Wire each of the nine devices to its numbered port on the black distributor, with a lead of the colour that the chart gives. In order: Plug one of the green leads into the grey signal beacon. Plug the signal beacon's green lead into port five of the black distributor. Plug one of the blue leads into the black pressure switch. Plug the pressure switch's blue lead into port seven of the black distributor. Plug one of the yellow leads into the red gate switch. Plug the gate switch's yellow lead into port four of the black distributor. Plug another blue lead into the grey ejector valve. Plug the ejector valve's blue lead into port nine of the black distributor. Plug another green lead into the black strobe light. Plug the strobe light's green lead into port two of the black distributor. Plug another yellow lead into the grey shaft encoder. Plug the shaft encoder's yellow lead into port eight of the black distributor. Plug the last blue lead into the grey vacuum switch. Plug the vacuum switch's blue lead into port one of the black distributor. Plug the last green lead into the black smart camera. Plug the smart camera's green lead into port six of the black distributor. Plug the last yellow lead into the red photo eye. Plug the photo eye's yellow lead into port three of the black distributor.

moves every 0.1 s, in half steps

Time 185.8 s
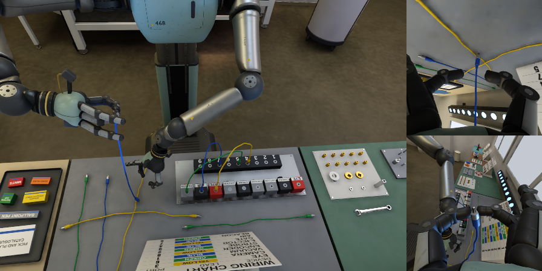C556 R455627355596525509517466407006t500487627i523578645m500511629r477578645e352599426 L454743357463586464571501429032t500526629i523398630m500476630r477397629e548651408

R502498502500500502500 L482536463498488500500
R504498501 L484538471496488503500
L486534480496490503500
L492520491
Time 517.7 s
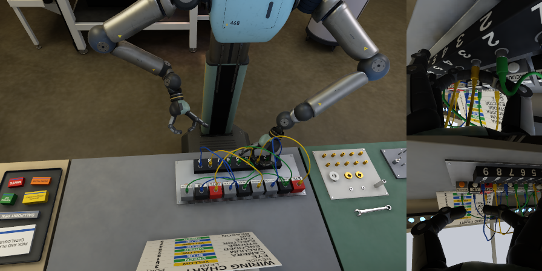C556 R494731412527558423595500533025t500478629i523603629m500520630r477600632e415647458 L576750388462584462576504435006t500514628i523422645m500490631r477423646e665645432

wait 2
Lt500485490i500498498m500526480r500497498
Lt500493496i500489494m500513490r500488493
Lt500504501i500482489m500496498r500486492
Lt500508502m500490499r500481489
L500498500t500509502i500487491m500489500r500484489
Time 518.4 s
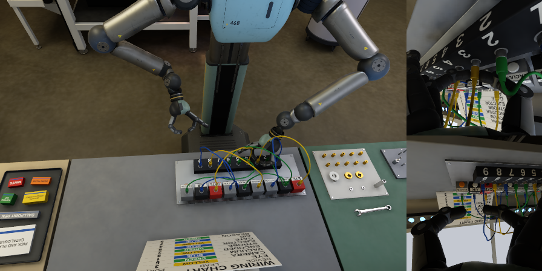C556 R494731412527558423595500533025t500478629i523603629m500520630r477600632e416647458 L576750388463584462576504435012t500517629i523408637m500487630r477409638e665645432

Lt500508500i500490492m500490500r500488491
Lm500496500
Lm500499500
L501488504t500499499m500501500
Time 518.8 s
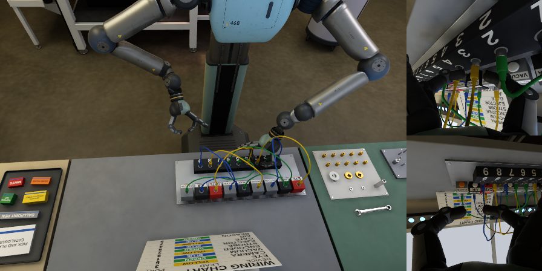C556 R494731412527558423595500533025t500478629i523603629m500520630r477600632e416647458 L576750388462584462576504435027t500524629i523398630m500479630r477398630e665645432

L502466508t500498500
L502452512m500501500
L501452516
L502462532
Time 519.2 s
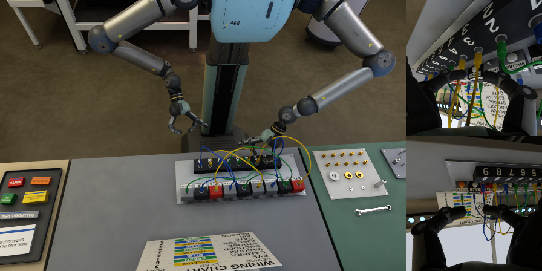C556 R494731412527558423595500533025t500478629i523603629m500520630r477600632e416647458 L576742390462584462576504435025t500522629i523398629m500480630r477398629e669641433

L503476556
L504486573e523498524
L503490577e521500524
L505490575e522504530
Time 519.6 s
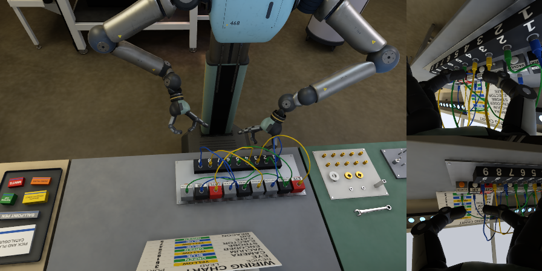C556 R494731412527558423595500533025t500478629i523603629m500520630r477600632e415647458 L577738403462584462576504435024t500522629i523398629m500480630r477398629e674641438

L506490570498496500500e522512536
L508490560493490504500e522516540
L511490543489484504500e519524545
L512490530485478505500e512536549
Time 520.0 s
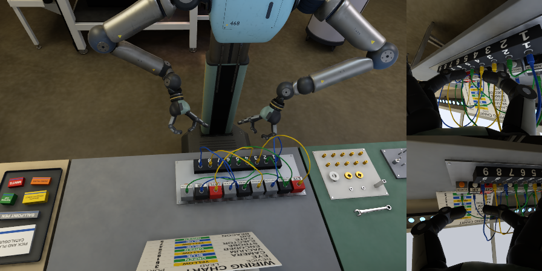C556 R494731412527558423595500533025t500478629i523603629m500520630r477600632e415647458 L578735416464582456580503440024t500522629i523398629m500480630r477398629e678644447

L514490520481474508500e502550553
L519490513479472506500e493564558
L520490510479470506500e480576555
L520490510479468506500
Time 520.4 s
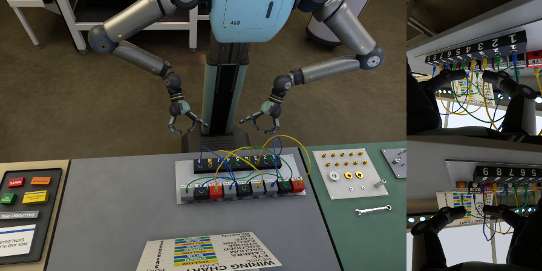C556 R494731412527558423595500533025t500478629i523603629m500520630r477600632e415647458 L582733419471574439591500458024t500522629i523398629m500480630r477398629e677656458

L518490511477470507500
R500498502 L518490511477470507500e455576558
R499496504 L518490509476468505500e455574572
R499494506500500502500 L516492509482474504500e462556563
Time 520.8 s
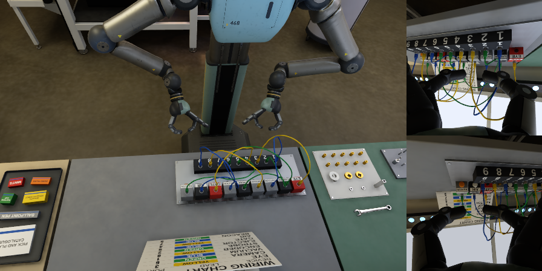C556 R494731412527558423595500533025t500478629i523603629m500520630r477600632e415647458 L586731420483562424598500479024t500522629i523398629m500480630r477398629e669671470

R501496504 Le480528533
L502498500494496501500
L500500498
hold
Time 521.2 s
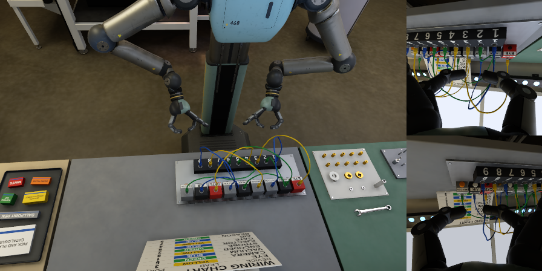C556 R494731413526559424595500533025t500478629i523603629m500520630r477600632e415647458 L587730421487559420599500485024t500522629i523398629m500480630r477398629e667675474

hold
hold
hold
hold
